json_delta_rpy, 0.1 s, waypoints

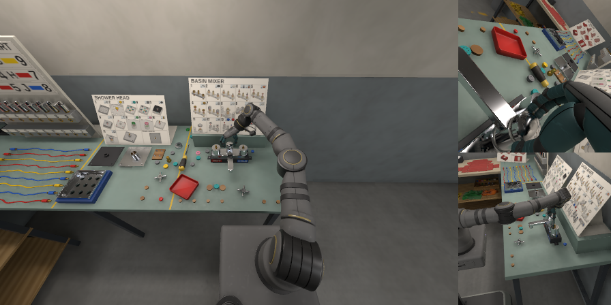R 582 155 922, 1 0 -100, -17 98 0, 43, tips 13 12 104, 20 67 105, 5 67 106. Base. Head 0 50. Camera 17 159 1527, 64 0 -77, 0 -100 0

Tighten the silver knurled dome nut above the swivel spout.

{"arm": {"position": {"x": -0.1, "y": 0.5, "z": -0.5}, "rotation": {"roll": -0.5, "pitch": 0.4, "yaw": -0.6}, "grip": 0.45, "thumb": {"thumb_x": 0.0, "thumb_y": 5.0, "thumb_z": 0.0}, "index": {"index_x": 0.0, "index_y": -4.0, "index_z": 0.0}, "middle": {"middle_x": 0.0, "middle_y": -5.0, "middle_z": 0.0}}, "base": {"forward": 0.1, "left": -0.8, "turn_left": 0.0}, "head": {"pan": -0.2, "tilt": 0.1}}
